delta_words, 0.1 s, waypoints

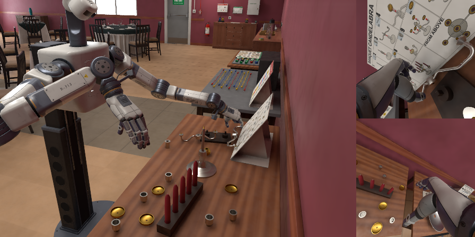R -136 395 757, 0 100 0, 78 0 -62, 96, tips 15 -12 123, 21 106 124, 4 106 125, -13 107 122, -28 104 102. L 349 685 1466, 25 89 39, -94 12 33, 45, tips 15 -5 125, 15 -86 126, 6 -44 75, -10 -40 66, -22 -39 59. Base. Camera 769, 1 40 92, 100 -2 0

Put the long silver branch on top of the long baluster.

R right 0t500500500i500500500m500500500r500500500l500500500 L right 1 down 7 near 1 tipaway 1 close 10t500492500i500507500m500500500r500499501l500500500 B500500500
